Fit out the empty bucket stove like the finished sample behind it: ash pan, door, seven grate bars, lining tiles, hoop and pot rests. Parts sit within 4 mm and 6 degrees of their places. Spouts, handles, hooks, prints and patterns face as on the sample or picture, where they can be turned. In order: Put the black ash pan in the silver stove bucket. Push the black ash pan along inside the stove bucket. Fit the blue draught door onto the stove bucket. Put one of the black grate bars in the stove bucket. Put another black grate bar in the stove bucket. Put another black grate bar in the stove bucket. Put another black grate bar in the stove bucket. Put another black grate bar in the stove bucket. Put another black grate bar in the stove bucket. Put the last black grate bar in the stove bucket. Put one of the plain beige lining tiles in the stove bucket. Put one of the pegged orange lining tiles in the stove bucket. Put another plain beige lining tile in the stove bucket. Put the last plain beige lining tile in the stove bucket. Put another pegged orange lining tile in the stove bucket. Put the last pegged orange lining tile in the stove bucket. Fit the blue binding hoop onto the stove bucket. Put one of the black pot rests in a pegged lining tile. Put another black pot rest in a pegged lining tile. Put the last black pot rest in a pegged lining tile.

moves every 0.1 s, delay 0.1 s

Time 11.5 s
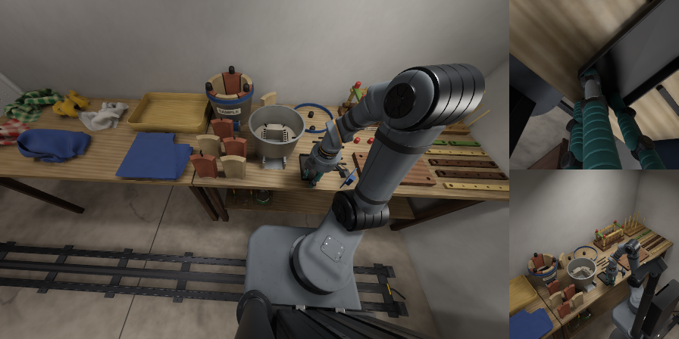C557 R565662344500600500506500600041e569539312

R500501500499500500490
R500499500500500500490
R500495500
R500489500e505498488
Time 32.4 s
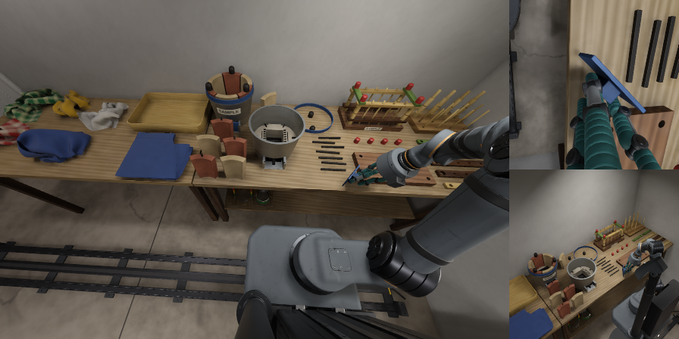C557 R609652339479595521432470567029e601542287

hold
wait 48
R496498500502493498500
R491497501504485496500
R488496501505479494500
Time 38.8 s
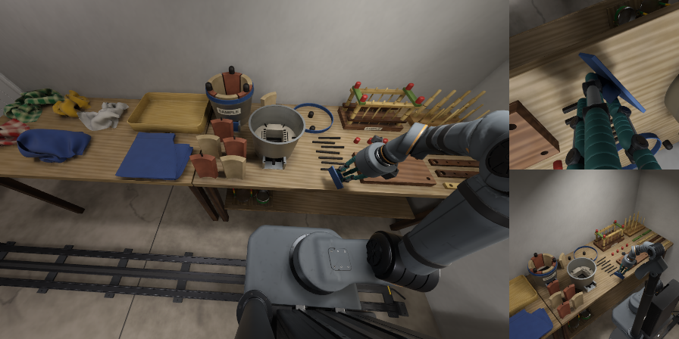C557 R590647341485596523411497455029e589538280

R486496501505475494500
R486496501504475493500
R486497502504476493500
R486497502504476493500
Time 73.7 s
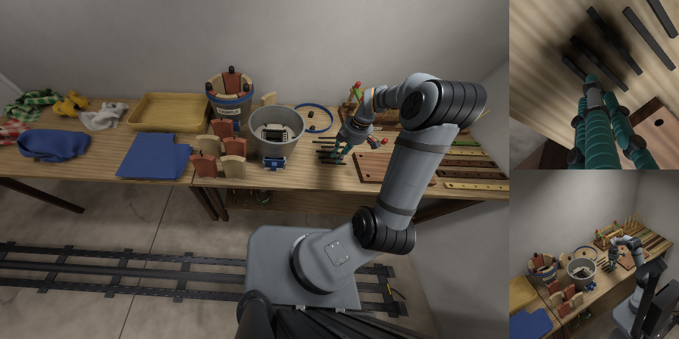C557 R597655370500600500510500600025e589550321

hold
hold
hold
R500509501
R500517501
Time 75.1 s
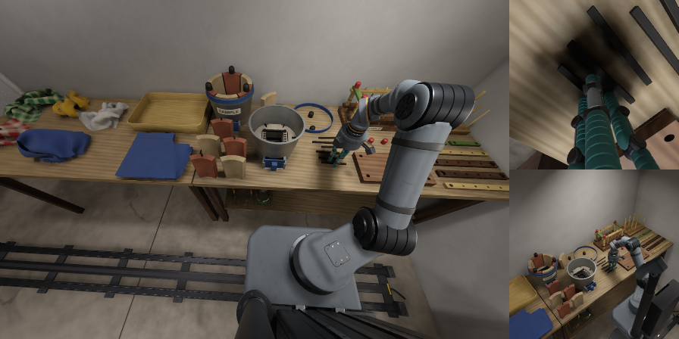C557 R598662370501600500510500600022e590552324

hold
hold
hold
R500499500
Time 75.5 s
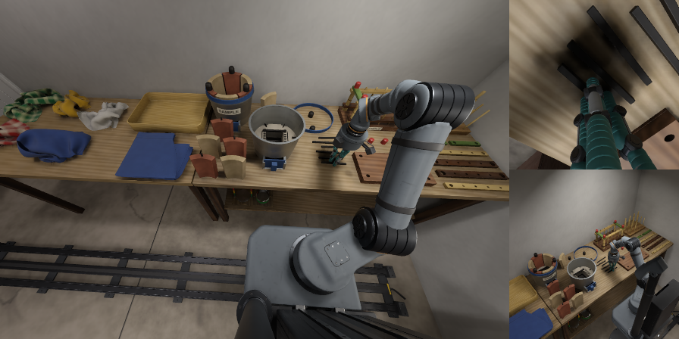C557 R598663370501600500510500600016e590552324

R500496500
R500491500
R500486500
R500484500
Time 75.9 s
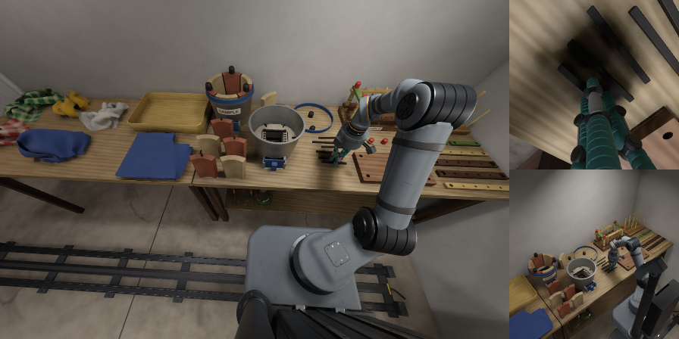C557 R598660370501600500510500600016e589551322

R500489500
hold
hold
hold
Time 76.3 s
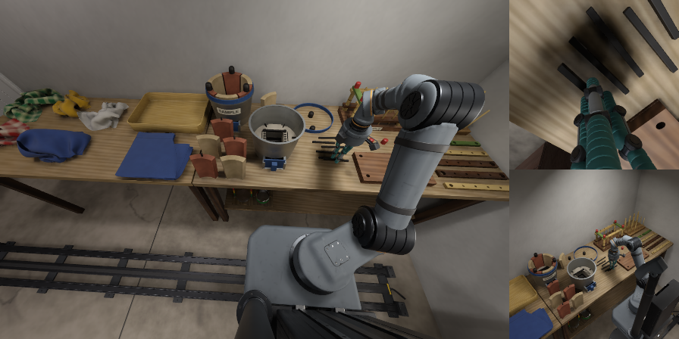C557 R598656370501600500510500600016e589550321

R500493500
R499483500
R498469501
R495458502
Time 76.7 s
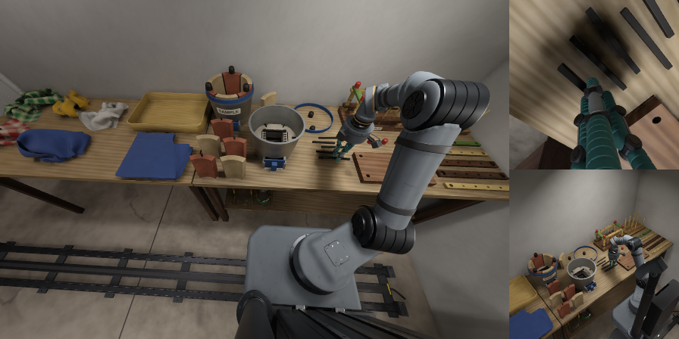C557 R597649370501600500510500600016e588547319

R491452504500500500500
R486451506501500500500
R479453509501499500500
R472457512502499500500
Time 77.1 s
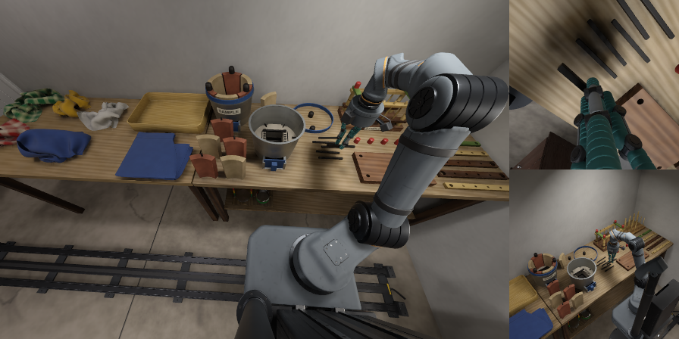C557 R591628373500600502509498600016e583543314

R464464516502499500500
R459471518503500500500
R455480520503500500500e482502510
R452487521504499500500
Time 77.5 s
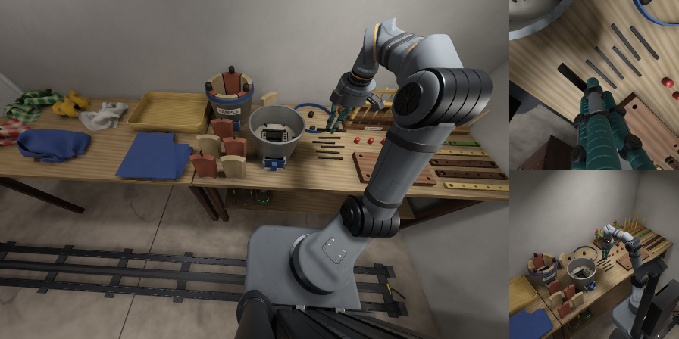C557 R575615380501600506509494599016e575542317

R451493522504499500500
R450496523505499500500
R450499523505499500500
R451502521505499500500
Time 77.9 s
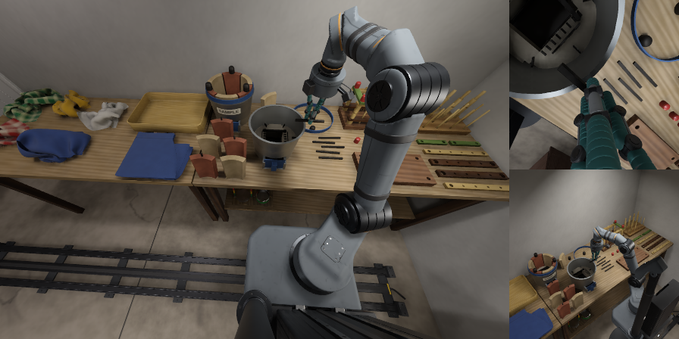C557 R553613390502599513507487599016e565543324

R453509521504499500500
R455516521504499500500
R461528518504499500500
R468537514504499501500
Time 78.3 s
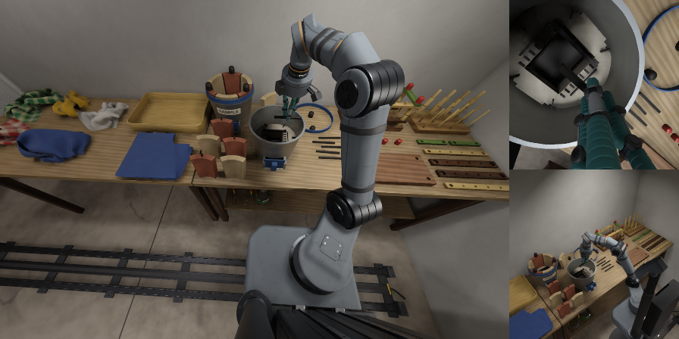C557 R534620399503598518506482598016e554547331

R479543509
R489544505
R496534502
R500521500e503509502
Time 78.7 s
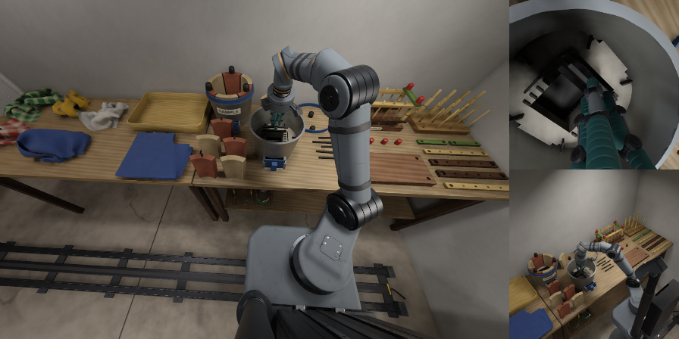C557 R527638402502598520506480598016e550552335

R501510499
hold
hold
hold
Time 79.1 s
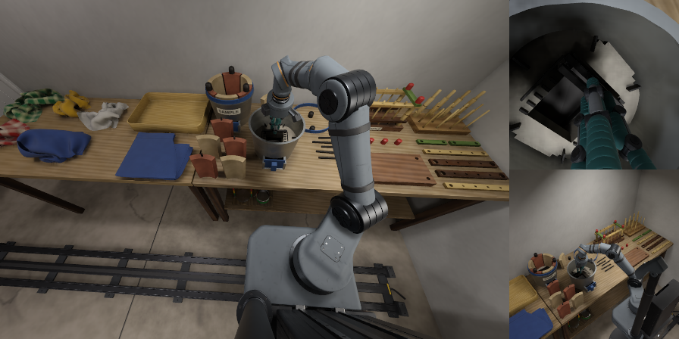C557 R527640402501598520506480598016e551553335

hold
hold
hold
R501500500
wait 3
R499502500501500500500
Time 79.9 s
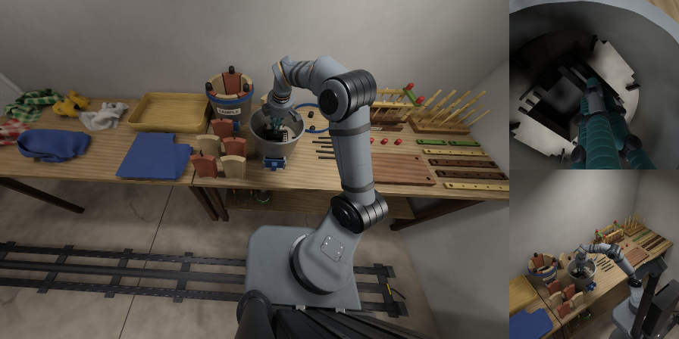C557 R527640402501598520506480598016e551553335

R499504500
R499505500
R500505500
R500503499
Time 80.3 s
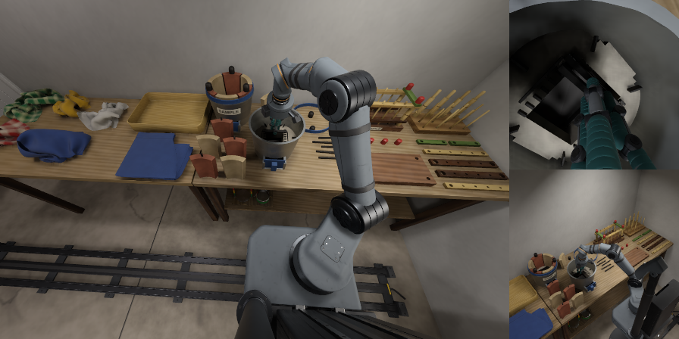C557 R527642402501598521506479598016e551554336

R500501498500500500510
R500500498500500500506
R500500499
hold
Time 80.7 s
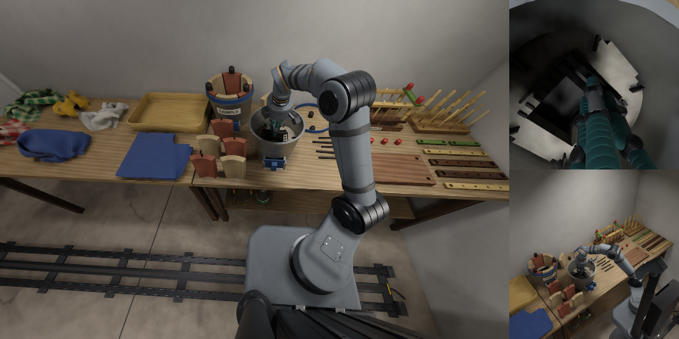C557 R527643401502598521506479598022e551554335

hold
hold
R500493500
R501483500500500500503
R505468498
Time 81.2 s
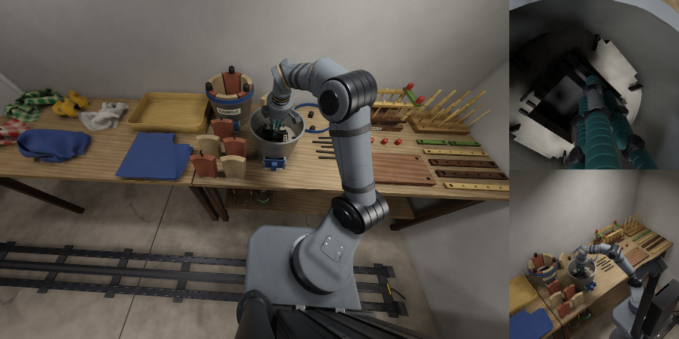C557 R527639401501598521506479598022e551552334

R511457496499500500500
R522455493498500500500
R531459490497500500500
R541469486496500499500
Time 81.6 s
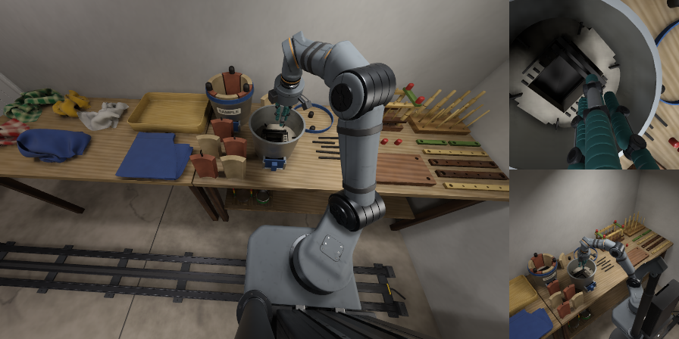C557 R536621398501598519506481598025e556546329

R548479484495500499500
R552490483495500500500
R554498482494501500500
R554503481494501500500
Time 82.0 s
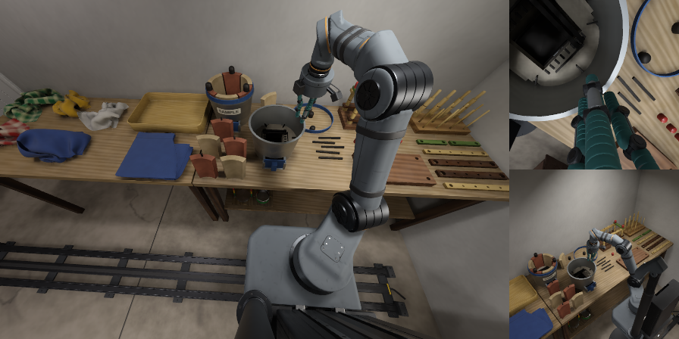C557 R557615391501599512506488599025e567544324

R553507482495500500500
R552512482495500500500
R550519483495500499500
R544529486496500499500
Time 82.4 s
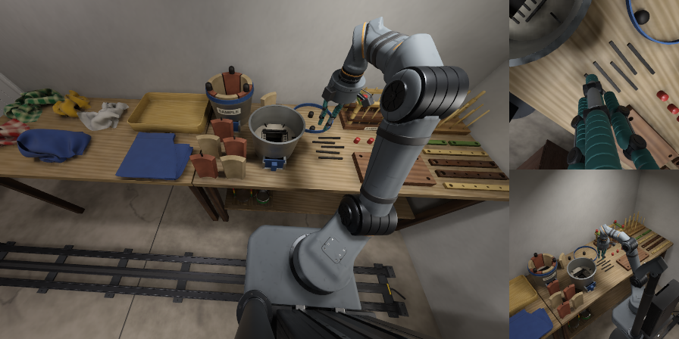C557 R580620383500600505506495600025e577544321

R538537488497500500500
R530544490497500500500
R522549493e515513507
R513550496499500499500e512515508
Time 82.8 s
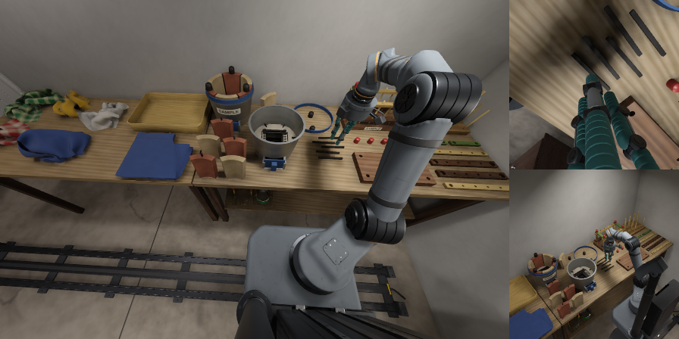C557 R593639378500600500506500600025e585548322

R508547497
R504536499
R501523500
R500510500
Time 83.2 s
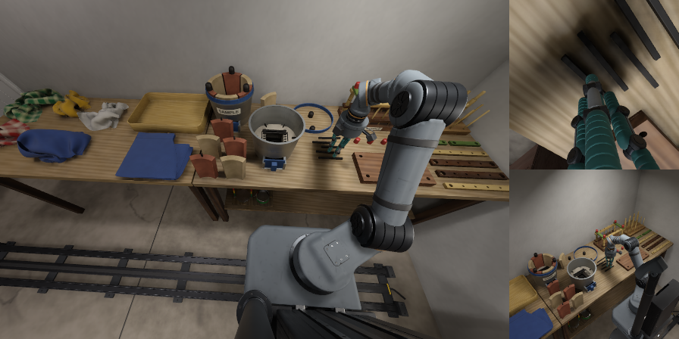C557 R596655377501600500506500600025e588553326

R500502500
hold
hold
R500509500
R500517500
